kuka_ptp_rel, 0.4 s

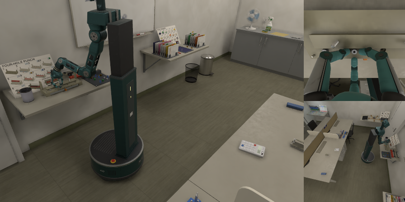R joints -2 16 94 23 -77 145, 519 62 47, 0 0 -100, -78 -63 0, 23, tips 0 -22 152, 19 11 152, -13 7 150. Torso joints 675. Base. Camera -907 1329 950, 32 -79 -52, -92 -39 2

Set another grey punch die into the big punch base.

PTP_REL {A1 6.39, A2 -4.68, A3 11.31, A4 0.17, A5 -6.37, A6 1.64}
GRIP(16.3)
SET_thumb({thumb_x 0.0, thumb_y 4.0, thumb_z -1.3})
SET_index({index_x -4.8, index_y -2.9, index_z -1.6})
SET_middle({middle_x -0.9, middle_y 1.0, middle_z 1.0})
